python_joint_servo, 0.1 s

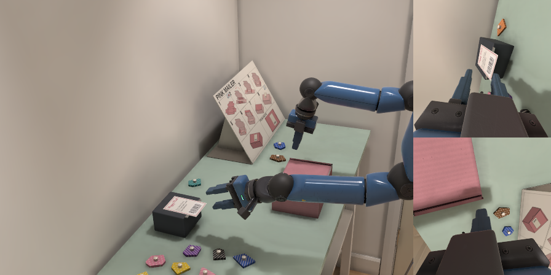R joints -25 32 64 -1 -85 -87, 616 32 116, 19 7 -98, 90 37 21, 0. L joints 31 3 85 28 -23 -121, 594 473 128, 87 30 -38, -36 -13 -93, 40. Torso joints 738. Base. Camera -292 1345 964, 64 -62 -45, -71 -70 -6
right.servo_j([-0.439, 0.562, 1.124, -0.015, -1.478, -1.521])
right.gripper.move(0.000)
left.servo_j([0.536, 0.048, 1.485, 0.495, -0.401, -2.104])
left.gripper.move(0.040)
torso.move(0.738)
base.move(0.000, 0.000, 0.000)

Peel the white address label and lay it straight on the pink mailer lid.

right.servo_j([-0.439, 0.563, 1.122, -0.015, -1.478, -1.521])
left.servo_j([0.533, 0.062, 1.446, 0.517, -0.378, -2.129])
